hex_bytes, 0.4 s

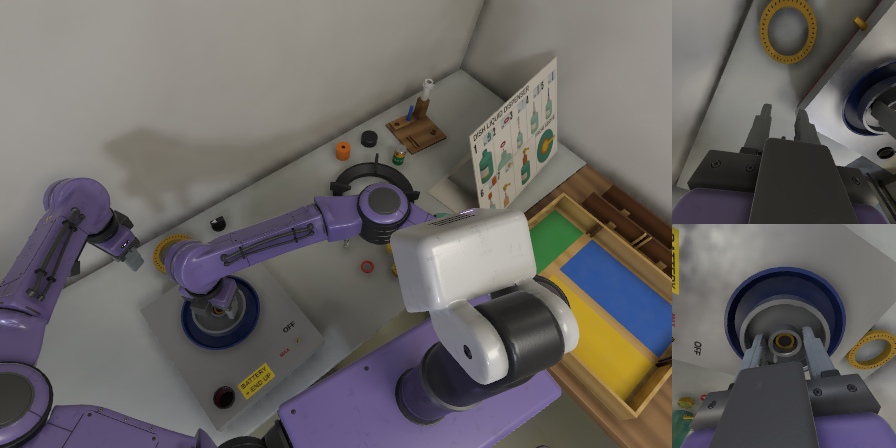R -207 840 291, 0 100 0, -97 0 24, 50. L -393 779 371, 0 100 0, 89 0 -46, 34. Base. Camera 950, 4 86 51, 100 -5 0

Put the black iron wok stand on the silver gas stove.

5586FA6098017FC7E4782800800800800800800A3A800800800
